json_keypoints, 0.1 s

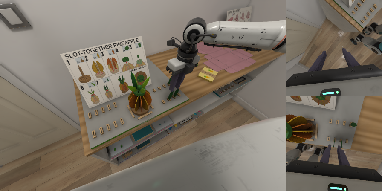R 430 -287 146, 0 0 -100, 18 -98 0, 27. L 406 472 333, 0 0 -100, -57 -82 0, 70. Base. Head -18 52. Camera 141 -23 531, 59 -19 -79, -31 -95 0
{"right": {"points": [430.4, -287.3, 265.7, 426.1, -264.0, 145.7, 434.3, -310.4, 145.7]}, "left": {"points": [406.3, 472.2, 452.7, 380.9, 435.3, 332.6, 432.0, 509.2, 332.7]}, "base": [0.0, 0.0, 0.000], "head": [-0.314, 0.906]}

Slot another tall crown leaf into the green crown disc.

{"right": {"points": [430.7, -288.1, 226.7, 426.7, -265.2, 106.6, 434.9, -311.6, 106.8]}, "left": {"points": [406.5, 472.2, 452.5, 381.0, 435.5, 332.4, 432.1, 509.4, 332.5]}, "base": [-0.1, 0.0, 0.000]}
